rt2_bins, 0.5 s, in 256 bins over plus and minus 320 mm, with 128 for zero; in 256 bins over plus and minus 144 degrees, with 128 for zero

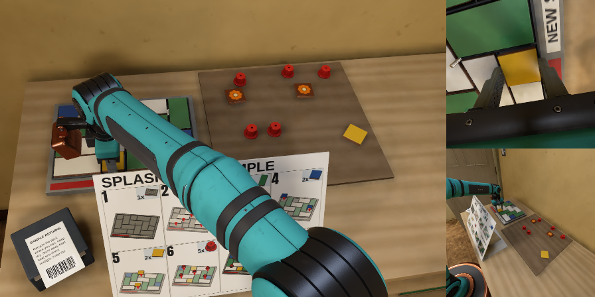R 721 245 42, 7 2 -100, -98 18 -7, 49. Base. Camera 111 231 884, 54 -24 -81, -32 -95 6

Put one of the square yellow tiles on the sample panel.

0 128 128 127 127 128 128 162 128 128 128
